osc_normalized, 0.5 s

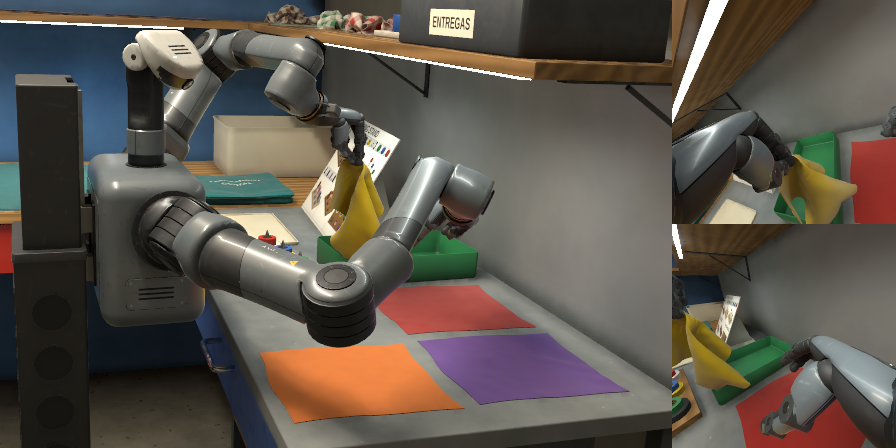R 550 -97 163, -26 64 -73, 85 51 15, 78, tips 17 -1 123, 28 94 125, 6 94 125, -13 40 67. L 460 65 271, 34 13 -93, -79 -49 -36, 0, tips 14 -45 119, 23 -47 123, 6 -59 121, -14 -43 56. Base. Camera -149 -1466 549, 34 91 -24, 94 -34 5

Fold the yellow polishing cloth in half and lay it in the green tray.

[-0.255, -0.144, -0.054, 0.202, 0.279, -0.151, -0.63, 0.000, 0.000, 0.000, 0.000, 0.000, 0.000, 0.000, 0.000, 0.000, 0.000, 0.000, 0.000, -0.054, -0.227, 0.033, 0.048, 0.053, -0.167, 1.00, 0.000, 0.000, 0.000, 0.000, 0.000, 0.000, 0.000, 0.000, 0.000, 0.000, 0.000, 0.000, 0.000, 0.000, 0.000]
